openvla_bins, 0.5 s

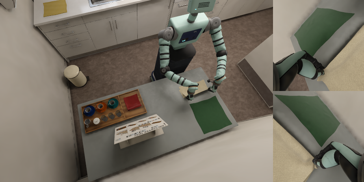R 517 60 1255, -10 6 99, 31 95 -3, 0, tips 10 38 103, 17 36 103, 3 42 107. L 749 -13 1283, -10 6 99, -31 -95 3, 0, tips 12 -33 104, 18 -41 105, 2 -40 105. Base. Camera 2066, -2 -40 -92

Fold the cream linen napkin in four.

134 147 128 110 133 126 0 128 128 128 128 128 128 128 128 128 134 147 128 110 134 126 0 128 128 128 128 128 128 128 128 128 128 128 128
